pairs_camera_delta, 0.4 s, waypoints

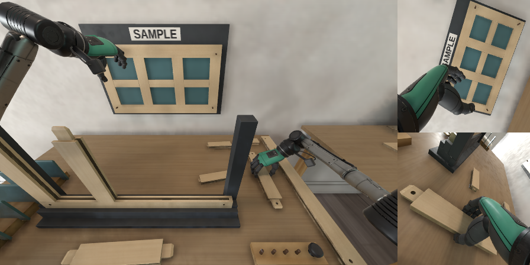R 303 199 629, 0 83 55, -100 0 -1, 52, tips 15 11 125, 21 78 126, 4 77 126, -12 79 121, -28 76 109. L -297 -214 462, -31 25 92, -51 77 -39, 66, tips 15 -6 124, 21 -88 126, 4 -87 126, -12 -88 122, -28 -89 109. Base. Head 0 24. Camera 1273, 0 -83 -56

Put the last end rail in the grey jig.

R: position x=+0 y=-1 z=+0 grip=-18 thumb thumb_x=+2 thumb_y=+31 thumb_z=-7 index index_x=-1 index_y=-15 index_z=-3 middle middle_x=+1 middle_y=-8 middle_z=-2 ring ring_x=+0 ring_y=-3 ring_z=+0 little little_x=+0 little_y=-3 little_z=+0 | L: position x=+0 y=+0 z=+0 thumb thumb_x=+0 thumb_y=+0 thumb_z=+0 index index_x=+0 index_y=+0 index_z=+0 middle middle_x=+0 middle_y=+0 middle_z=+0 ring ring_x=+0 ring_y=-1 ring_z=+0 little little_x=+0 little_y=+0 little_z=+0 | base forward=+0 left=+0 turn_left=+0.0
